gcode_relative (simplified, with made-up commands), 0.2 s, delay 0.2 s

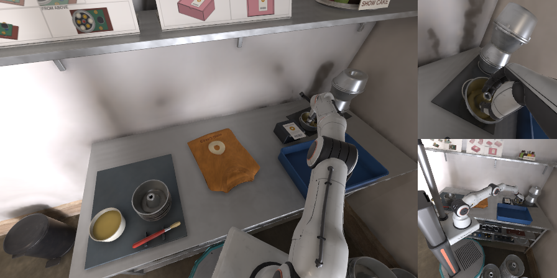R 974 -45 911, 16 7 -98, 81 -59 9, 26, tips 21 44 176, 33 91 177, 8 92 177, -15 61 79, -31 60 72. Base. Head 26 50. Camera 12 190 1646, 58 28 -77, 44 -90 0

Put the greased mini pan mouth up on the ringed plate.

G91 G1 X0.0 Y0.0 Z0.0 A0.0 B0.0 C0.0 S29.1
M100 (thumb) 0.0 -2.2 0.0
M100 (index) 0.2 3.6 0.0
M100 (middle) 0.0 2.1 0.1
